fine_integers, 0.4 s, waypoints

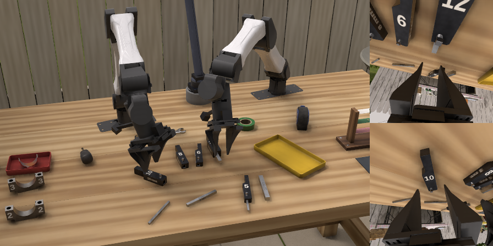R 409 -326 53, 32 26 -91, -60 80 1, 51. L 425 -109 49, 54 -14 -83, 16 99 -6, 34. Camera 1518 -643 840, -81 31 -50, 37 93 -2
40897,-32603,5340,-8697,25986,2045,5080,42486,-10949,4858,1770,25464,-1403,3422

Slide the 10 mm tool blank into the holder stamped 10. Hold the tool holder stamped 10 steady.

40887,-32606,5339,-8695,25973,2035,5080,40444,-10800,4719,1477,25536,-1283,3422
